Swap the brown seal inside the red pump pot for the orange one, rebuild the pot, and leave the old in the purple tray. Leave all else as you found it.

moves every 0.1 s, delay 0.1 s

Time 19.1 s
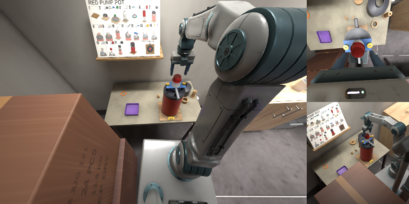C553 R538593374500600500600500505073e541513290 E502554

hold
hold
R501509500
R500519500
R500525500
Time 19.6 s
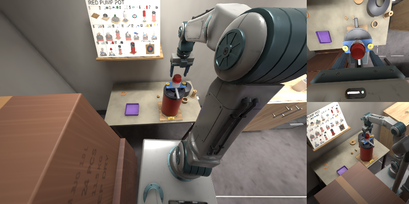C553 R538597374500600500600500505073e541513291 E502554

R500526500
R500523500
R500518500
R500510500
hold
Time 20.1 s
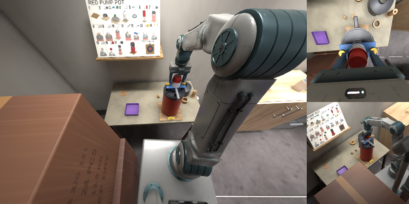C553 R538608374500600500600500505073e541514294 E502554

hold
R500500500500500500481
hold
hold
hold
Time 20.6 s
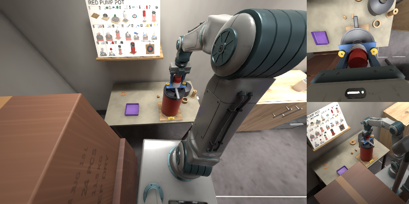C553 R538608374500600500600500505057e541514294 E502554

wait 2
R500490500
R500480500
R500474500
R500474500
R500474500
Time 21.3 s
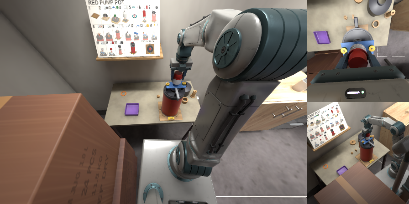C553 R538598374500600500600500505057e541513291 E502554

R499475501
R492482505
R482490510
R469499517
R460506522
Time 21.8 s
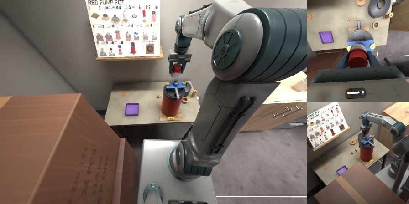C553 R531591378500600500600500505057e540514293 E502554

R457515523
R458523521
R464533516
R471542511
R479548507
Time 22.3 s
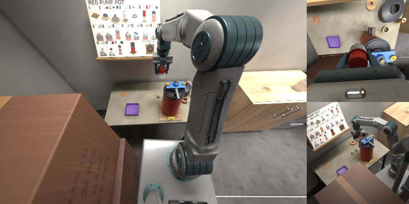C553 R511605388500600499600500505057e535520308 E502554

R484550505
R485551504
R485551505
R484551507
R483551509
